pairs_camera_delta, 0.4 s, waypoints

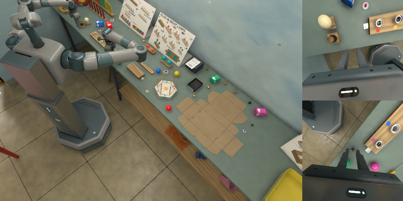R -346 -393 1777, -1 52 85, 30 -81 50, 29. L -706 -726 1938, -1 52 85, 63 66 -40, 29. Base. Camera 1364, 1 -52 -85

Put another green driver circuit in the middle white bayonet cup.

R: position x=+0 y=+12 z=+19 rotation rx=-0.1 ry=-0.2 rz=-0.2 | L: position x=-1 y=+0 z=+0 rotation rx=+0.0 ry=-0.1 rz=+0.2 | base forward=+0 left=+1 turn_left=+0.0
